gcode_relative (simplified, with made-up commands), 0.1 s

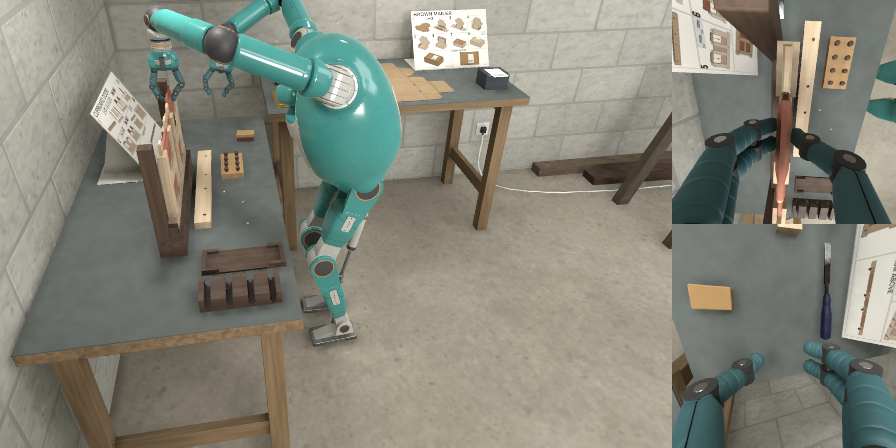R 387 -409 944, 27 -2 -96, 96 0 27, 42, tips 0 -30 145, 12 29 147, -12 29 147. L 529 3 1090, 3 0 -100, -100 2 -3, 10, tips 0 13 145, 12 -13 147, -12 -13 147. Base. Camera 349 1659 1703, -18 -80 -57, -98 21 1

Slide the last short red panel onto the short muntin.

T1 G91 G1 X0.0 Y0.0 Z0.0 A0.0 B0.0 C0.0 S42.5
T2 G91 G1 X-0.1 Y0.0 Z-8.7 A0.0 B0.0 C0.0 S0.0
